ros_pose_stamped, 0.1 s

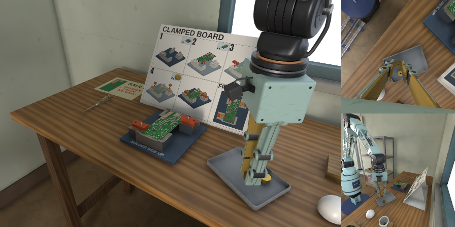R 822 -163 58, 2 0 -100, 84 55 1, 26. Camera 388 -218 440, 73 45 -51, 54 -84 1
pose: {position: {x: 0.8220, y: -0.1634, z: 0.0578}, orientation: {x: 0.476, y: 0.879, z: 0.002, w: 0.007}}
gripper: {position: 0.0258}

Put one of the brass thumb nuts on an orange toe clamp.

pose: {position: {x: 0.8384, y: -0.1333, z: 0.0928}, orientation: {x: 0.417, y: 0.909, z: 0.003, w: 0.013}}
gripper: {position: 0.0205}
